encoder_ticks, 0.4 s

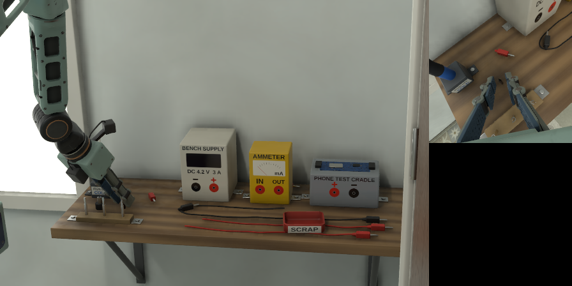R joints 15 52 17 116 -139 31 -31, 600 -59 33, 56 -21 -80, -35 -94 0, 24. Torso joints 413. Base. Camera -754 -712 664, 90 28 -33, 29 -96 -4
2214,2642,2236,3369,467,2406,1690,24,413,0,0,2048

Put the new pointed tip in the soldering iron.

2204,2591,2225,3385,507,2368,1664,24,413,0,0,2048
